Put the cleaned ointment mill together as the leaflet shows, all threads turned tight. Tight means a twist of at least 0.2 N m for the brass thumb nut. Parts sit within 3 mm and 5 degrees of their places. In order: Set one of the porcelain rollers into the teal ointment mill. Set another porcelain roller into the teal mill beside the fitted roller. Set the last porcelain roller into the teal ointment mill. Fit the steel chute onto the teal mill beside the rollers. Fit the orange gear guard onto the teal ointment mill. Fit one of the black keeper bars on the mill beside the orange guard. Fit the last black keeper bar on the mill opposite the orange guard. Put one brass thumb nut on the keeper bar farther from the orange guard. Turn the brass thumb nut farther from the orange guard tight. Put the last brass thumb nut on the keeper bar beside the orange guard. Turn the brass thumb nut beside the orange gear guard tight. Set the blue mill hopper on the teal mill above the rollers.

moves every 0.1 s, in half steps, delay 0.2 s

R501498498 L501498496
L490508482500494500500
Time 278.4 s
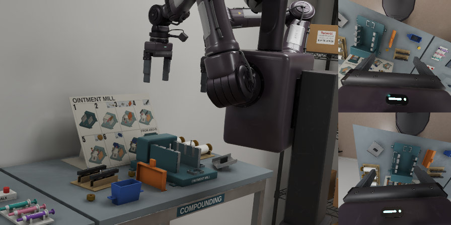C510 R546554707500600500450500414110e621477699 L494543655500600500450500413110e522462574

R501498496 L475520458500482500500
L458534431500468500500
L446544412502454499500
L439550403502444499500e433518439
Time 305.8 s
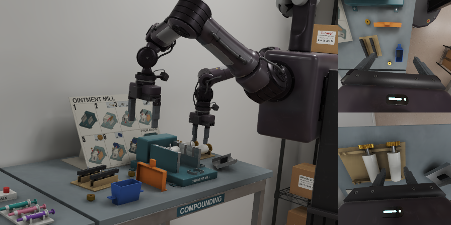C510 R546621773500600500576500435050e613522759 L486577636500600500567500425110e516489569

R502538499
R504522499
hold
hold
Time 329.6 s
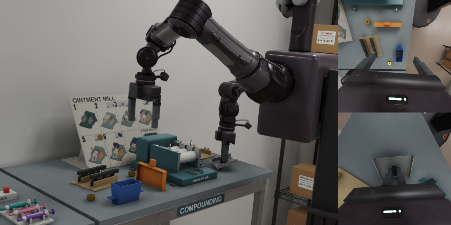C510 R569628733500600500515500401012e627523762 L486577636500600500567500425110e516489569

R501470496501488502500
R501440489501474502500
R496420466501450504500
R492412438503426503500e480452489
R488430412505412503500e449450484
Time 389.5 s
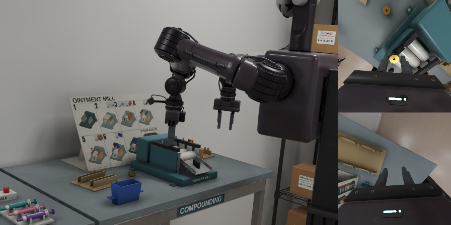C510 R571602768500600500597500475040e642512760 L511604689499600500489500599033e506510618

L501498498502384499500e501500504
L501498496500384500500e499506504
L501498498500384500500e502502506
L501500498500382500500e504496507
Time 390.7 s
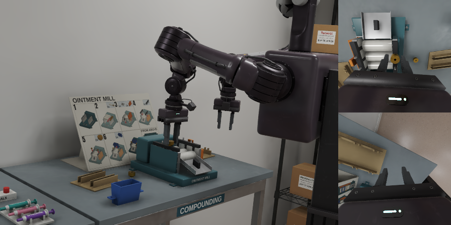C510 R571602768500600500597500475040e642512760 L511604688499600500424500436033e506509618

hold
L501500496
hold
hold
L501498496500500500485
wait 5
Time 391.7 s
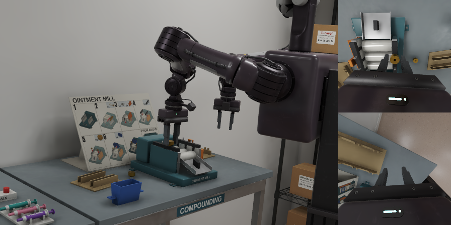C510 R571602768500600500597500475040e642512760 L511604688500600500423500436029e506509618

L501498498500502500500
L501500498500536500493
L501500498500582500500
L501500498500610500500e511478509
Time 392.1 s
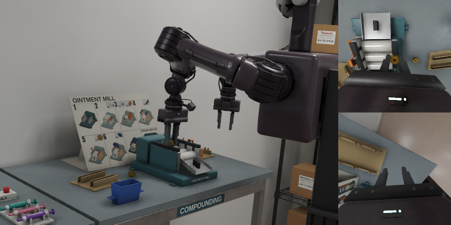C510 R571602768500600500597500475040e642512760 L511604688500600500417500445025e506509618

L501500498500616500504
L501500498500616500500e519468513
L501500498500616500500
L503498497500618500500
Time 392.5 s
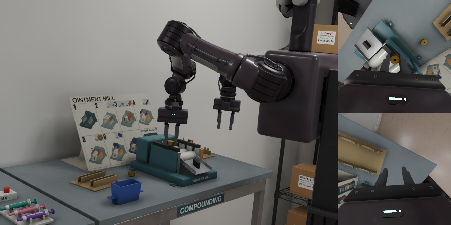C510 R571602768500600500597500475040e642512760 L511604688500600500404500527024e509503619

L503500497500618500500e519474515
L503500497500616500500
L503500497500616500500
L503498497500616500500e512492511
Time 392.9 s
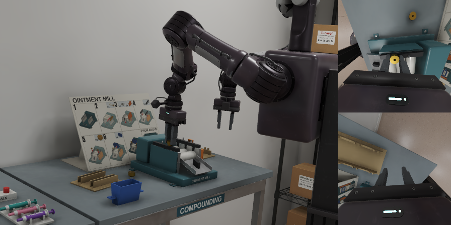C510 R571602768500600500597500475040e642512760 L511604688500600500461500592024e513496621

L503498495500616500500e502502506
L503498495500616500500e499506504
L503498495501616502500e502502506
L503498495501616502500e502502508
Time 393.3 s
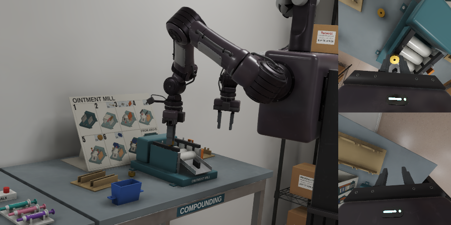C510 R571602768500600500597500475040e642512760 L511604688500600500548500588024e514495622

L503500495500616500500e500506506
L503498495500618500500e497510505
L503498495500618500500e500506506
L503498495500616500500e502502508
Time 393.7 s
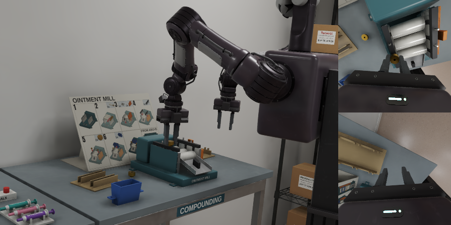C510 R571602768500600500597500475040e642512760 L511604688500600500598500518024e514495622

L503498495500616500500e500504506
L503498495501616502500e500504506
L501498496501616502500e502502508
L501500496500616500500e502504506
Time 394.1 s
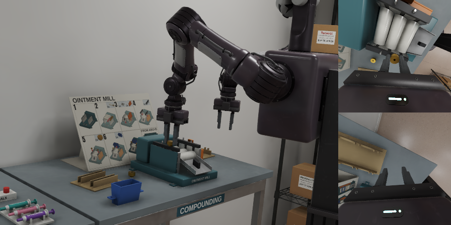C510 R571602768500600500597500475040e642512760 L511604688500600500575500434024e515494622

L501500496500614500500
L501498496500582500500
L501498496500534500500
hold
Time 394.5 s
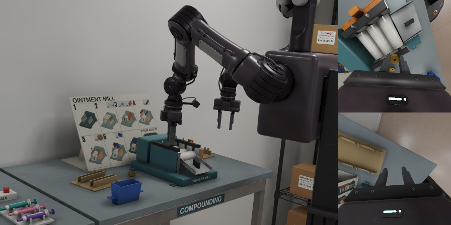C510 R571602768500600500597500475040e642512760 L511604688500600500507500400024e516493623

hold
L501498496500500500510
L501498496500500500509
hold
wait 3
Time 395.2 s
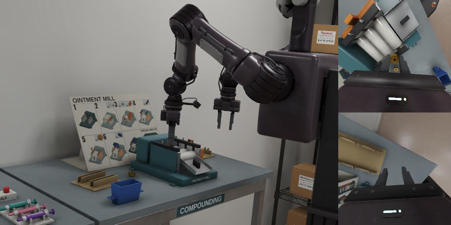C510 R571602768500600500597500475040e642512760 L511604688500600500504500400027e517492623

L501500498501484502500
L501500498500440500500
L501500498500402500500
L499498498500386500500
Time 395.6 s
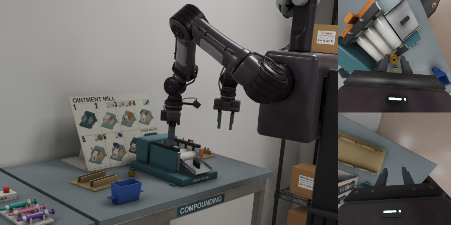C510 R571602768500600500597500475040e642512760 L512604688500600500515500401033e515494622

L501498496502384499500
L501500496500384500500
L501500498500384500500
L501498498501382502500
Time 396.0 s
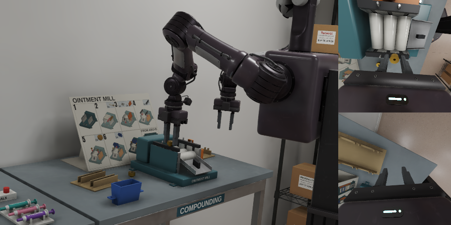C510 R571602768500600500597500475040e642512760 L511604688500600500585500447033e510501620

L501498498500384500500
L501500498500384500500
L501500496500384500500e492524502
L501498496500384500500e497512503
